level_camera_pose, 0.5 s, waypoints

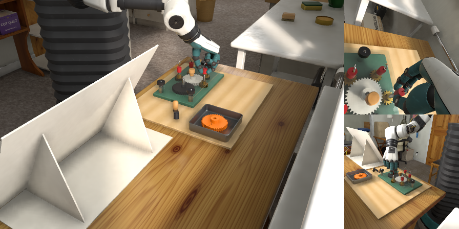R 110 468 968, 1 100 0, 94 -1 34, 6, tips 15 37 124, 23 57 125, 5 58 124, -10 43 56, -22 41 51. Base. Camera 550, 0 56 83, 100 -1 0
R527617492501600500594499534006t500500500i500500500m500500500r500500500l500500500 B500500500

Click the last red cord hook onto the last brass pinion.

R527619492501600500594499534000t499512495i499493498m501495498l501499501
